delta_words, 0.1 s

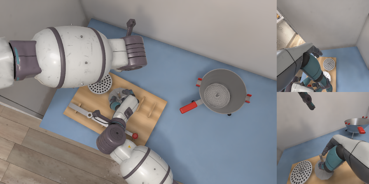R -83 1046 271, -34 75 56, 86 0 52, 16, tips 21 32 153, 23 83 155, 9 54 92. L -99 867 346, 17 97 19, 98 -18 2, 119, tips 21 14 152, 30 -130 154, 6 -130 154. Base. Camera 1156, 0 96 27, 100 0 0

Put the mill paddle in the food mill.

R left 2 down 5 away 3 close 1t500500500i500500499m500500500 L right 0 B500500500
